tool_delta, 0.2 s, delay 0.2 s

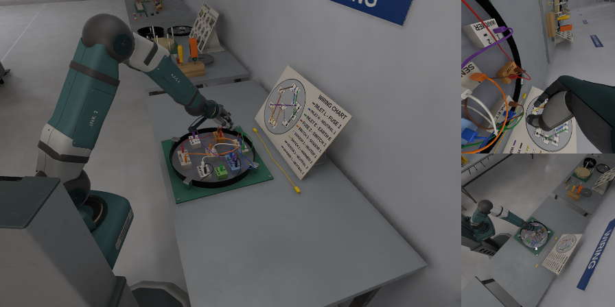R 3 620 908, 66 75 6, -9 0 100, 10, tips 15 29 124, 15 65 125, 6 43 74. Base. Camera 766, 0 65 76, 100 0 0

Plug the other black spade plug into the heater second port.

R513500537501500503499t499500500i499500500m500500500 B500500500
